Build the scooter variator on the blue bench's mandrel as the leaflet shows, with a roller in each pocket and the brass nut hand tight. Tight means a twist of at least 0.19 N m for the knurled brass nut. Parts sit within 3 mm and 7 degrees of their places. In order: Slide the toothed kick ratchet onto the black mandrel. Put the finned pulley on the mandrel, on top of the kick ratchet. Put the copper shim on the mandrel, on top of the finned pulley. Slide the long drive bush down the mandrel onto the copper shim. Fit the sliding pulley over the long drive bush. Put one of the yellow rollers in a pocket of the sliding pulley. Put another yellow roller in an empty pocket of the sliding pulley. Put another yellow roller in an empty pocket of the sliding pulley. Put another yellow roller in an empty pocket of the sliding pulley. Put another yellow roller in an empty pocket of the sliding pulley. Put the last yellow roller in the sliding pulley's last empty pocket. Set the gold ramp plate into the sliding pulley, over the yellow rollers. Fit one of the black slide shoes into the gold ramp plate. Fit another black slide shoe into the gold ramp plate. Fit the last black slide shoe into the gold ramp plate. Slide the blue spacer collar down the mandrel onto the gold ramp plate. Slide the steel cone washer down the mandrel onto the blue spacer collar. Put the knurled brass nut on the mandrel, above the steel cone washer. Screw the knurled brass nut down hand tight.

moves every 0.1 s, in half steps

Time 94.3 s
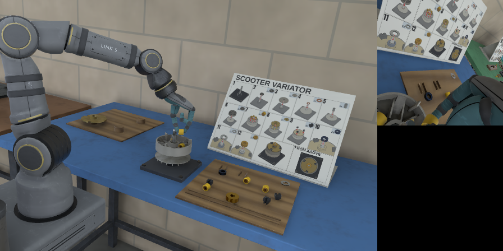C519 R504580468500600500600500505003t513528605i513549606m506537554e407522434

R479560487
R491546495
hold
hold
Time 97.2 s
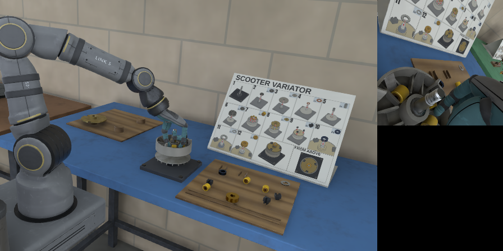C519 R501591467501600500600499505012t513522604i513557605m505536559e405522434

R515454488506492502500m500500502
R525460477514482503500
R535478463522470505500m500500502
R545496454528464505500m500501502
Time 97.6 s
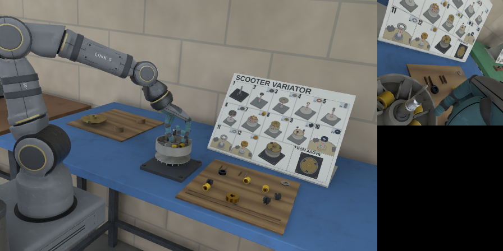C519 R503586464500600505599500512012t513522604i513557605m505536561e406521430

R552508446530460506500
R557518441529460508500
R563526439527460509500
R566534435527460509500
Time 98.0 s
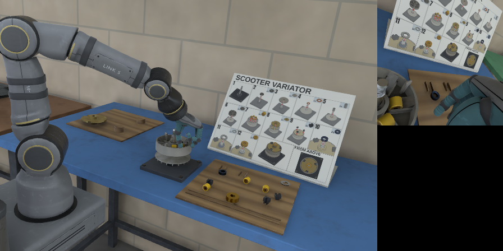C519 R509587458494598518596501530012t513522604i513557605m505537563e416520424

R563536439526460511500
R556534447528460511500
R549532455527460513500
R542530461527460513500
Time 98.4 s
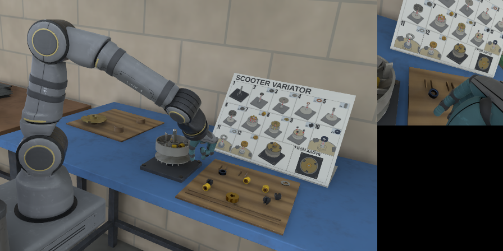C519 R519592448481594530586501551012t513522604i513557605m505537563e434520426

R542532463525460515500
R542534463524458516500
R542536463523460520500
R542540463522460522500e625578472
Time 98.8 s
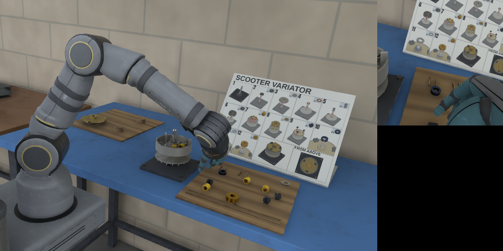C519 R525597443466587536573500568012t513522604i513557605m505537563e454527427

R537538466518464521500
R531532470515470518500
R522524478511478512500
hold
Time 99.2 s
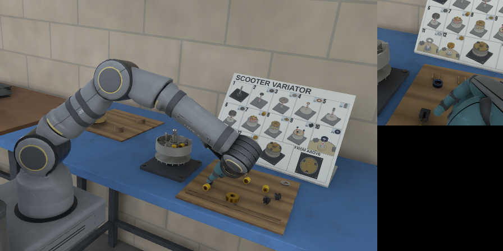C519 R529602438452580536560500580012t513522604i513557605m505537563e469539422

hold
hold
hold
hold
R494512506t500501500i500498500
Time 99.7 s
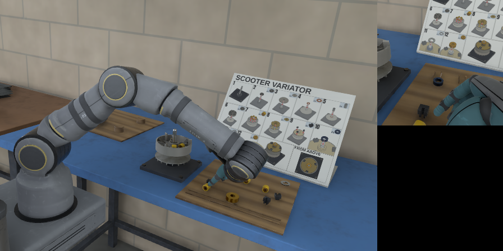C519 R530603437450579536558500581012t513522604i513557605m505537563e471541421

R488524511t500503500i500496500m500500499
R482532515t500501500i500498500
R480532515t500502500i500497499
R485522512t500500501i500501500
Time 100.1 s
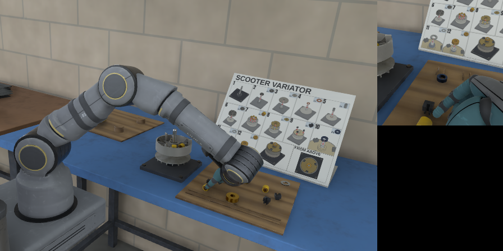C519 R528606439450579536558500581009t513524604i513554605m505537562e470540422

R491512508i500501500m500500501
Rt500499500
hold
hold
hold
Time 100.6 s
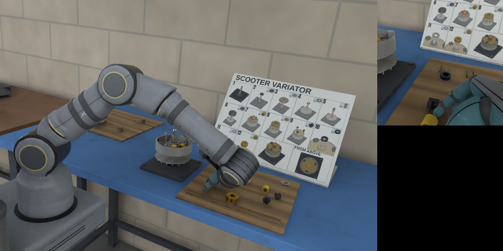C519 R527608440450579536558500581010t513523604i513555605m505537563e470540422

Rt500503500i500498500
Rt500505500i500496500
Ri500496500
Rt500504500i500496500
Ri501495500
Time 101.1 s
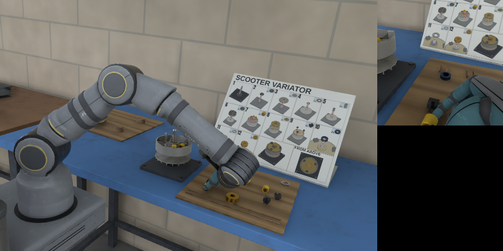C519 R527608440450579536558500581005t513527604i513552605m505537563e470540422

Ri500497499m500500499
Rt500507498i501494498m500500498
Rt501510497i501492497m500500497
R499496502
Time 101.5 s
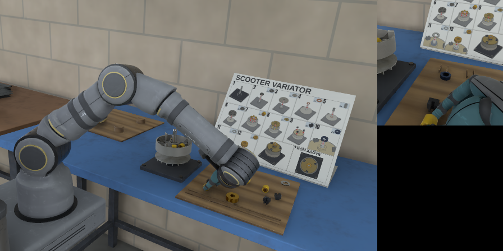C519 R527608440450579536558500581003t513528605i513550605m505537561e470540422

R492478510499498497500t501510497i502491497m500500497
R482454522494496492500
R460428546487494481500m500500497
R439412568480492470500i501491497
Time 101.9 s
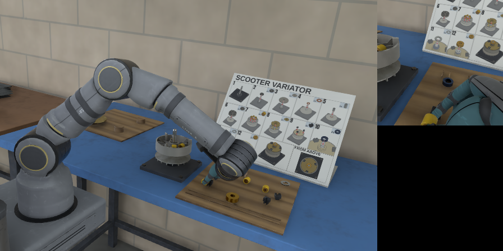C519 R525603442452581533557500582003t513528604i514550605m505537558e466536424

R423404586476490465500
R415402596475490460500m500500497
R413402598475488460500
R413402598476488458500
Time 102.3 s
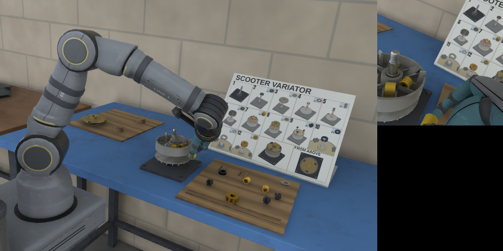C519 R515591453465591522554500584003t513528604i513550605m506537556e444523428

R413402598476488458500m500500498
R413406596476488458500
R420424589478490459500
R430448578479490461500
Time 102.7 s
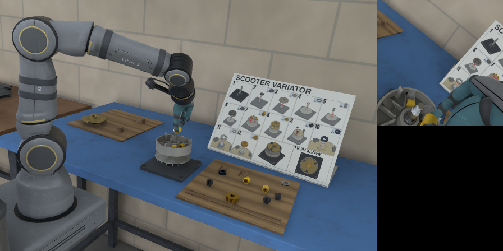C519 R501576469488599507548500588003t513528604i513550605m506537553e422519425

R449490559486494472500
R465528541
R482558523
R492572512
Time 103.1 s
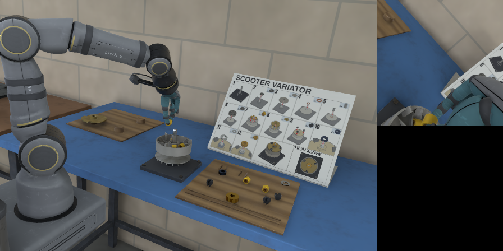C519 R495576476500600500546500589003t513528604i513550605m506537553e414520423

R496574505500498500500
R499568502
R500550500
hold
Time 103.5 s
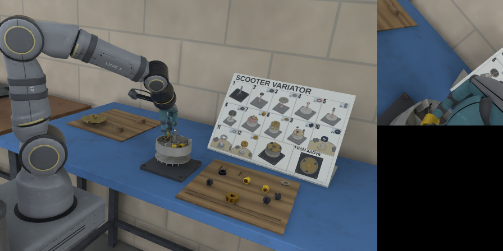C519 R494587477500600500545500589003t513528604i513550605m506537553e416520423

hold
hold
hold
hold
R502502501501504498500
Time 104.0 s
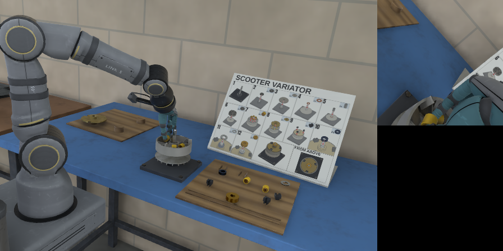C519 R494588477500600500545500589003t513528604i513550605m506537553e416520423

R502504501503506499500
R502504501503508497500
R502506501504508499500
R502512501503506499500
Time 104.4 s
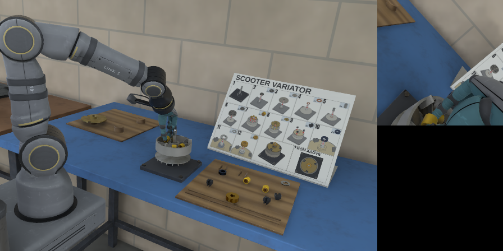C519 R495589477501600502548498588003t513528604i513550605m506537553e415520423

R500518500
R500518500
hold
hold
